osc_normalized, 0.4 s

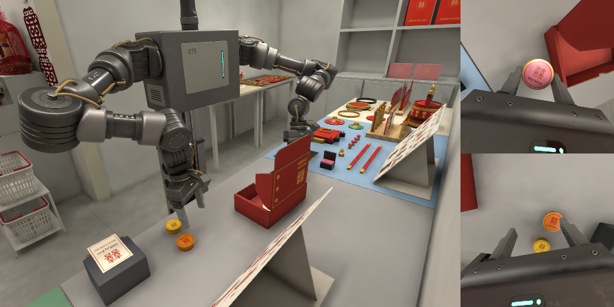R 369 -292 99, 11 9 -99, 39 -92 -4, 84. L 431 188 114, 22 -24 -95, -50 -86 11, 55. Base. Camera 885 -626 577, -65 63 -43, 71 71 -4

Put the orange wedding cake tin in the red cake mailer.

[-0.030, -0.197, -0.015, -0.061, 0.042, -0.041, -0.52, -0.170, -0.133, -0.017, -0.018, 0.016, -0.013, 0.05, 0.000, 0.000, 0.000]
